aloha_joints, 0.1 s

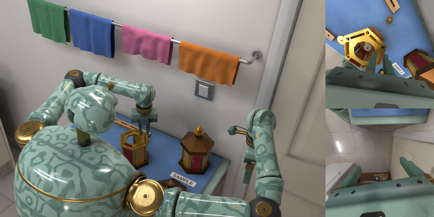R joints 129 76 -99 104 -132 140 -127, 410 -435 273, 0 -1 -100, 98 20 0, 110. L joints 109 19 -97 95 132 -104 -36, 474 47 164, 1 0 -100, 59 -81 0, 19. Torso joints 315. Base. Camera -446 -561 1119, 70 39 -60, 52 -86 4
[1.902, 0.338, -1.693, 1.661, 2.303, -1.807, -0.635, 0.17, 2.250, 1.333, -1.723, 1.810, -2.308, 2.450, -2.217, 1.00, 0.315, 0.000, 0.000, 0.000]

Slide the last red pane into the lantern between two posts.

[1.937, 0.437, -1.702, 1.668, 2.345, -1.837, -0.622, 0.21, 2.250, 1.332, -1.723, 1.810, -2.307, 2.450, -2.216, 1.00, 0.315, 0.000, 0.000, 0.000]
